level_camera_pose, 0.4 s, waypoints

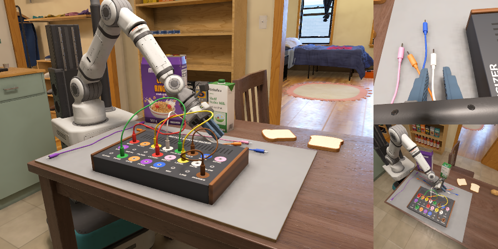R 96 335 931, 64 68 -35, -48 -1 -88, 22. Base. Camera 392, -1 30 95, 100 3 0
R524584483564568465452499412022 B500500500

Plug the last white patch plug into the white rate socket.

R527585482564568465452499412016
